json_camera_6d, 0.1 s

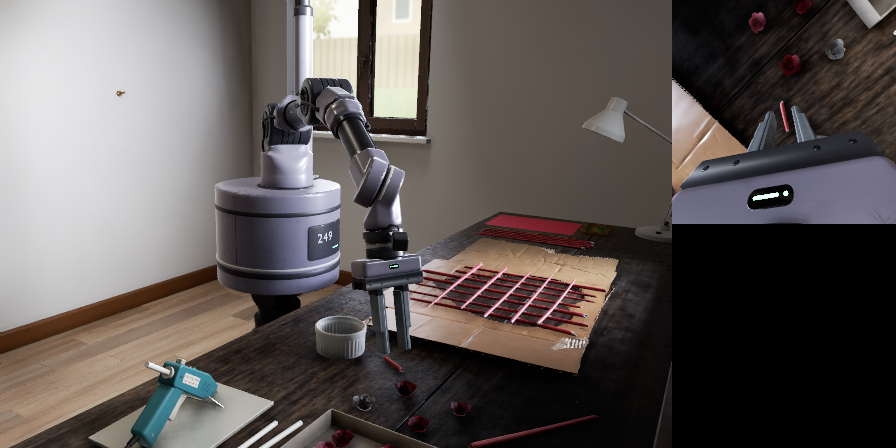R 95 198 951, 9 100 0, -89 9 -44, 29. Camera 1200, 1 -98 -22
{"arm": {"position": [0.095, 0.198, 0.951], "rotation": [0.443, -0.038, -0.896, -0.892, 0.085, -0.444], "gripper": 0.029}}

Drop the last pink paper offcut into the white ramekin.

{"arm": {"position": [0.096, 0.219, 0.956], "rotation": [0.437, -0.038, -0.899, -0.895, 0.084, -0.439], "gripper": 0.029}}
